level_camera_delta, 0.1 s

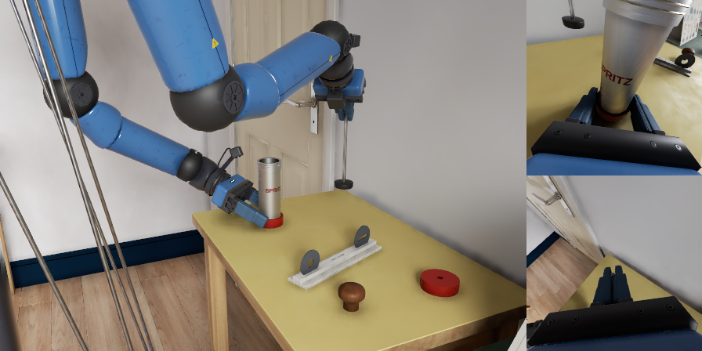R 178 181 1032, 28 69 67, 93 0 -38, 7. L 4 401 993, 82 42 -38, -42 0 -91, 59. Camera 421, 0 30 95, 100 2 0

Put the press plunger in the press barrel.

R462460491500490500494 L500500500500500500484
